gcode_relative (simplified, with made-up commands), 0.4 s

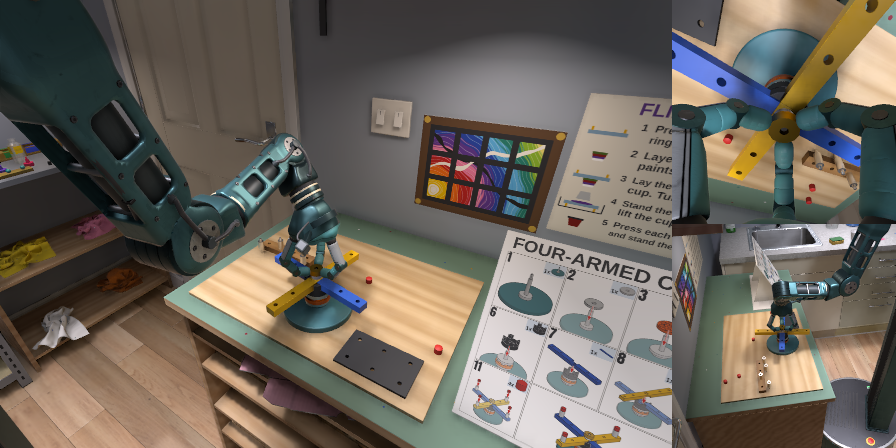R 420 126 102, 0 -1 -100, -26 97 0, 26, tips 0 -21 136, 18 11 136, -19 11 136. Base. Camera 115 -361 547, 51 70 -50, 80 -59 -1

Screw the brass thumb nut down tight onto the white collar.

G91 G1 X0.0 Y-0.6 Z-0.8 A0.3 B0.1 C44.1 S31.2
M100 (thumb) 0.0 -2.4 0.2
M100 (index) 2.9 2.1 -0.3
M100 (middle) -1.8 1.0 0.3
